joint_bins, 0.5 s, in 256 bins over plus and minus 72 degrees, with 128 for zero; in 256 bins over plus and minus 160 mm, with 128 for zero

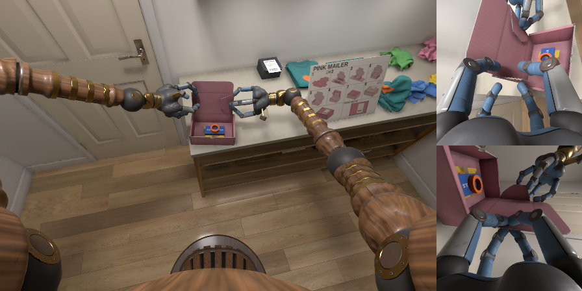R joints 34 46 -64 52 123 -75 -53, 784 -60 968, 2 98 -17, 71 10 69, 8, tips 0 -15 172, 12 -4 170, -1 12 170, -12 1 170. L joints 47 96 -130 107 143 10 39, 754 122 1014, 53 -63 -57, -74 -67 4, 58, tips 0 39 179, 39 0 179, 0 -39 179, -39 2 179. Torso joints 448. Base. Head 0 58. Camera 107 0 1678, 53 0 -85, 0 -100 0

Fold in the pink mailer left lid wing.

128 128 128 128 128 128 128 0 128 128 128 128 128 128 128 128 128 128 128 128 126 131 135 116 111 94 112 75 128 128 128 128 128 128 128 128 128 128 126 128 128 128 128 128 128 128
